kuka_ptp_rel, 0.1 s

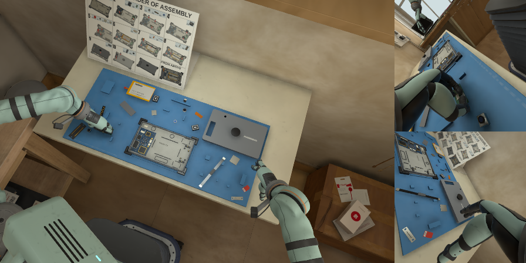R joints 75 108 -62 119 120 -55 15, 467 -344 124, 0 0 -100, 87 50 -1, 81, tips 13 -10 103, 18 89 104, 3 90 105. L joints 77 81 -75 107 138 -59 -41, 468 222 6, 0 0 -100, -8 100 0, 0, tips 15 -30 91, 15 -48 91, 5 -37 62. Torso joints 194. Base. Camera 223 -205 996, 35 10 -93, 36 -93 3

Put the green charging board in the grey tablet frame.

R: PTP_REL {A1 -0.01, A2 0.06, A3 -0.01, A4 0.03, A5 0.03, A6 0.04, A7 -0.05}
L: PTP_REL {A1 0.01, A2 0.03, A3 0.00, A4 0.06, A5 -0.03, A6 0.02, A7 0.04}
L: SET_thumb({thumb_x 0.5, thumb_y -1.9, thumb_z -1.0})
L: SET_index({index_x 0.5, index_y 1.2, index_z -1.0})
L: SET_middle({middle_x 0.1, middle_y -0.2, middle_z -2.0})
